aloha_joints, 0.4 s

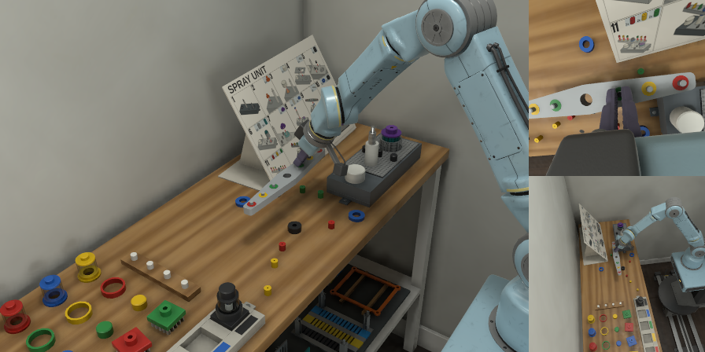R joints 15 32 3 107 24 12 -41, 638 -108 128, 53 -1 -85, 0 -100 1, 6. Torso joints 480. Base. Camera -19 835 807, 53 -66 -53, -79 -61 -4
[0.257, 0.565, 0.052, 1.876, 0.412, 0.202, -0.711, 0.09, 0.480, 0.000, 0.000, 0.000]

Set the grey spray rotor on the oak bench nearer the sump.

[0.035, 0.674, -0.024, 1.842, 0.480, 0.088, -0.564, 0.00, 0.480, 0.000, 0.000, 0.000]
